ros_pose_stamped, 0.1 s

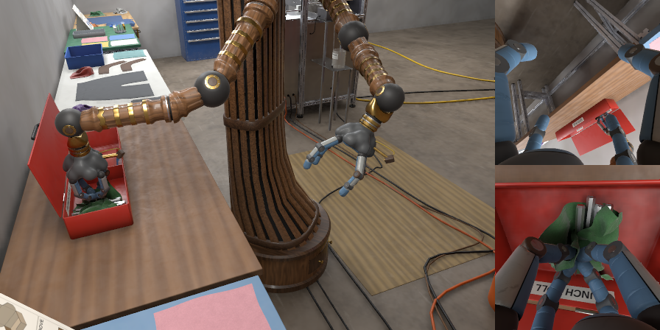R -290 -860 912, -12 12 -99, 3 -99 -12, 7, tips 0 -17 175, 10 -1 172, 0 9 173, -10 0 173. L 406 -547 990, -44 -39 -81, 70 -72 -2, 160, tips 0 89 179, 90 0 179, 0 -90 179, -90 0 179. Base. Camera 643 -1505 1599, -41 76 -51, 89 46 -3
right_pose: {position: {x: -0.2900, y: -0.8600, z: 0.9116}, orientation: {x: -0.996, y: -0.020, z: 0.061, w: 0.061}}
right_gripper: {position: 0.0070}
right_thumb: {thumb_x: 0.0000, thumb_y: -0.0171, thumb_z: 0.1748}
right_index: {index_x: 0.0101, index_y: -0.0005, index_z: 0.1724}
right_middle: {middle_x: 0.0003, middle_y: 0.0095, middle_z: 0.1730}
right_ring: {ring_x: -0.0099, ring_y: -0.0002, ring_z: 0.1726}
left_pose: {position: {x: 0.4065, y: -0.5472, z: 0.9904}, orientation: {x: 0.880, y: 0.360, z: -0.291, w: 0.105}}
left_gripper: {position: 0.1597}
left_thumb: {thumb_x: 0.0000, thumb_y: 0.0894, thumb_z: 0.1785}
left_index: {index_x: 0.0896, index_y: 0.0001, index_z: 0.1789}
left_middle: {middle_x: 0.0000, middle_y: -0.0899, middle_z: 0.1787}
left_ring: {ring_x: -0.0901, ring_y: 0.0000, ring_z: 0.1791}
base: {forward: 0.0000, left: 0.0000, turn_left: 0.000}

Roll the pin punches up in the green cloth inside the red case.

right_pose: {position: {x: -0.2855, y: -0.8634, z: 0.9128}, orientation: {x: -0.995, y: -0.020, z: 0.067, w: 0.068}}
right_gripper: {position: 0.0000}
right_thumb: {thumb_x: 0.0000, thumb_y: -0.0044, thumb_z: 0.1673}
right_index: {index_x: -0.0079, index_y: -0.0003, index_z: 0.1601}
right_middle: {middle_x: 0.0002, middle_y: -0.0087, middle_z: 0.1605}
right_ring: {ring_x: 0.0080, ring_y: 0.0000, ring_z: 0.1603}
left_pose: {position: {x: 0.4067, y: -0.5469, z: 0.9902}, orientation: {x: 0.880, y: 0.360, z: -0.291, w: 0.106}}
left_gripper: {position: 0.1595}
left_thumb: {thumb_x: 0.0000, thumb_y: 0.0896, thumb_z: 0.1785}
left_index: {index_x: 0.0902, index_y: 0.0001, index_z: 0.1784}
left_middle: {middle_x: 0.0000, middle_y: -0.0894, middle_z: 0.1785}
left_ring: {ring_x: -0.0902, ring_y: 0.0000, ring_z: 0.1785}
base: {forward: -0.0001, left: 0.0000, turn_left: 0.000}
